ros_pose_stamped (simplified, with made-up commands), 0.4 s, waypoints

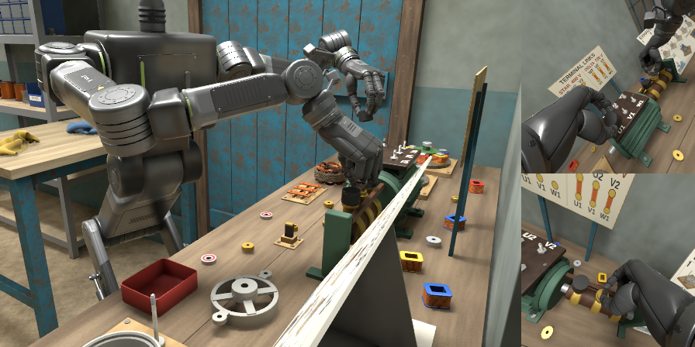R 560 152 157, -9 26 -96, 95 31 0, 3, tips 15 34 124, 17 59 125, 7 44 64, -10 41 57, -22 41 52. L 398 362 250, 32 -12 -94, -93 15 -33, 25, tips 15 -26 124, 23 -66 125, 7 -66 125, -10 -43 56, -22 -42 51. Camera 1002 -451 414, -74 60 -32, 63 78 1
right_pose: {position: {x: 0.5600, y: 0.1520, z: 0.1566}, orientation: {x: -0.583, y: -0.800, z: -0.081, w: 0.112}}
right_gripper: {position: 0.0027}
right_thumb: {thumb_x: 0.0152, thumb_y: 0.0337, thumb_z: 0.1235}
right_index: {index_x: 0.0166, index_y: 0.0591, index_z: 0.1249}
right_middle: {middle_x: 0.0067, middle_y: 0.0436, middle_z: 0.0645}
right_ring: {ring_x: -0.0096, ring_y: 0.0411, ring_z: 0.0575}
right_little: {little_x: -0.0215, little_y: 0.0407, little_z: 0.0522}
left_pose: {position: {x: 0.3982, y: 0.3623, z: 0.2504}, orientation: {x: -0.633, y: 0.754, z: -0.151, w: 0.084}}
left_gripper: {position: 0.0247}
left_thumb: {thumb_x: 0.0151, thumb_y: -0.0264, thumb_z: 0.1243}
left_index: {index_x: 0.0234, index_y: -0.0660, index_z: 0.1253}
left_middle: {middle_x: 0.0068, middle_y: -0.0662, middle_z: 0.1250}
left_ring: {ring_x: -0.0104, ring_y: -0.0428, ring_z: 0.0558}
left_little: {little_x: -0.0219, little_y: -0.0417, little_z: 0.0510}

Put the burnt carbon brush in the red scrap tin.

right_pose: {position: {x: 0.5553, y: 0.1448, z: 0.1942}, orientation: {x: -0.583, y: -0.800, z: -0.081, w: 0.112}}
right_gripper: {position: 0.0000}
right_thumb: {thumb_x: 0.0167, thumb_y: 0.0481, thumb_z: 0.1191}
right_index: {index_x: 0.0186, index_y: 0.0447, index_z: 0.1200}
right_middle: {middle_x: 0.0066, middle_y: 0.0446, middle_z: 0.0628}
right_ring: {ring_x: -0.0106, ring_y: 0.0420, ring_z: 0.0566}
right_little: {little_x: -0.0212, little_y: 0.0408, little_z: 0.0520}
left_gripper: {position: 0.0096}
left_thumb: {thumb_x: 0.0172, thumb_y: -0.0463, thumb_z: 0.1183}
left_index: {index_x: 0.0215, index_y: -0.0557, index_z: 0.1223}
left_middle: {middle_x: 0.0069, middle_y: -0.0588, middle_z: 0.1221}
left_ring: {ring_x: -0.0105, ring_y: -0.0431, ring_z: 0.0553}
left_little: {little_x: -0.0215, little_y: -0.0417, little_z: 0.0511}
